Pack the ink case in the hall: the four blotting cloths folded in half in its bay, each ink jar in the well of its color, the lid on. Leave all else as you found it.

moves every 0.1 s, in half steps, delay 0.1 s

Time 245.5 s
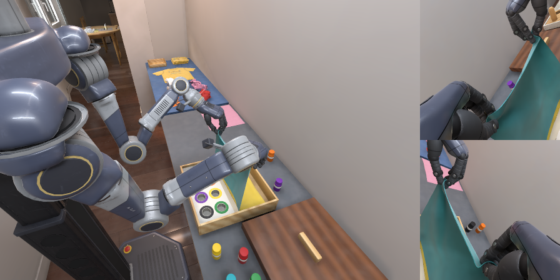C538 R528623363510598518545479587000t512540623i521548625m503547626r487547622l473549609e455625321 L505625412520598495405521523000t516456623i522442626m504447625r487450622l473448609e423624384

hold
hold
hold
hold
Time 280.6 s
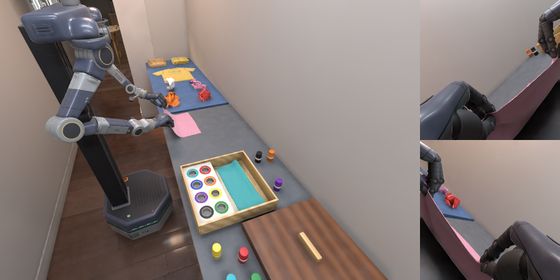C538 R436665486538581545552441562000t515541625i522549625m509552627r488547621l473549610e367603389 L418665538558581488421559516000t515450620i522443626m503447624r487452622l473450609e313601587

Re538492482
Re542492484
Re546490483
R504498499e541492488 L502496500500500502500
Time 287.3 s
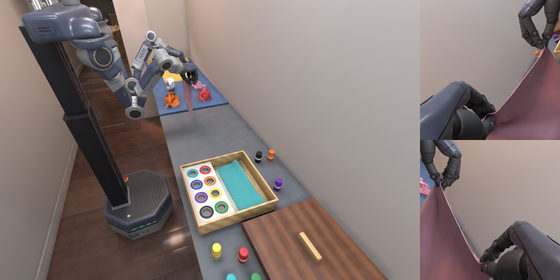C538 R470605498519594527556467576000t515541625i522549625m509552627r488547621l473549610e401625464 L452605550531595491409533526000t515450621i522443627m504445625r487452622l473450609e379622527

hold
hold
hold
hold
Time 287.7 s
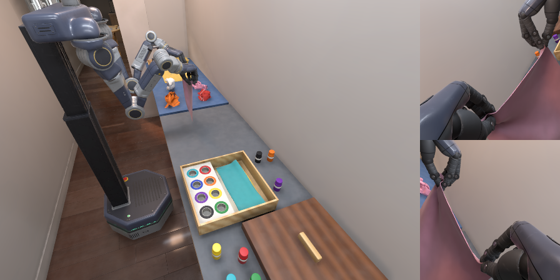C538 R470605498519594527556467576000t515541625i522549625m509552627r488547621l473549610e401625464 L452605550531595491409533526000t514450621i522443627m504445625r487452622l473450609e379622527

hold
hold
B500499500
B500495500
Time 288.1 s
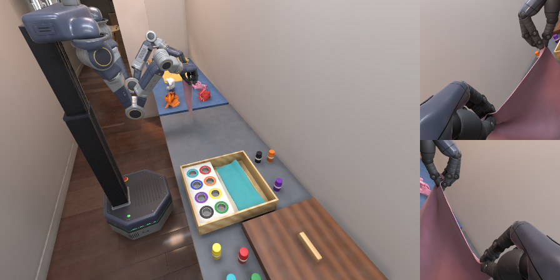C538 R470605498519594527556467576000t515541625i522549625m509552627r488547621l473549610e401625464 L452605550531595491409533526000t514450621i522443627m504445625r487452622l473450609e379622527

B500489500
B499482500
B499475500
B499468500
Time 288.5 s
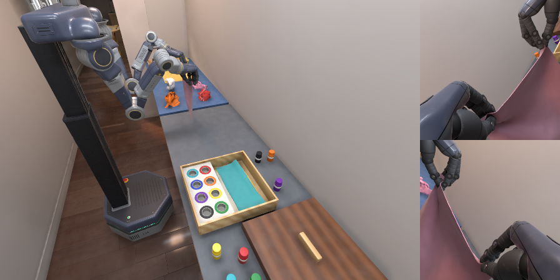C538 R472605494519594526556467576000t515541625i522549625m509552627r488547621l473549610e404625457 L454605545532594491409533526000t514450621i522443627m504445625r487452622l473450609e381622520

B499462500
B498457500
B498452500
B498448500
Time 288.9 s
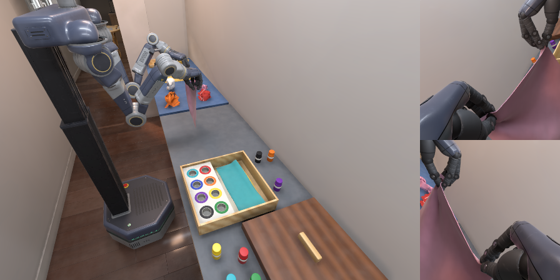C538 R477605479519594527556467576000t515541625i522549625m509552627r488547621l473549610e408625445 L459605531532595491409533526000t514450621i522443627m504445625r487452622l473450609e386622508

B498444500
B498440500
B498436499
B497434499
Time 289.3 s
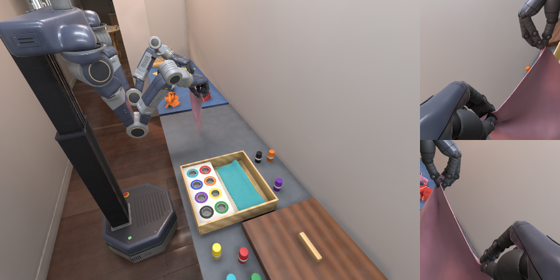C538 R485605457519594526556467576000t515541625i522549625m509552627r488547621l473549610e417625422 L468605508532594491409533526000t514450621i522443627m504445625r487452622l473450609e394622485

L499498496 B497433500
B498432500
B498432500
B497433500
